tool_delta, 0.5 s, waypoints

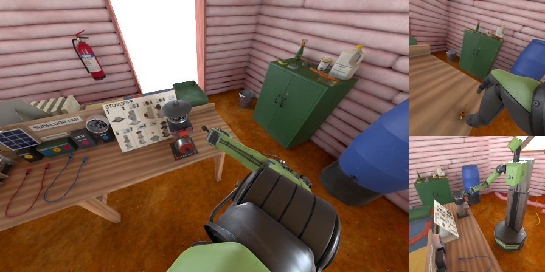R 103 631 569, -10 95 30, 81 -10 58, 38, tips 15 10 124, 15 83 125, 6 44 75, -10 40 66. Base. Head -46 46. Camera 717, 0 72 69, 100 0 0

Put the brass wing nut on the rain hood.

R505497548508500502501t500500500i500500500m500500500r500500500 B500500500
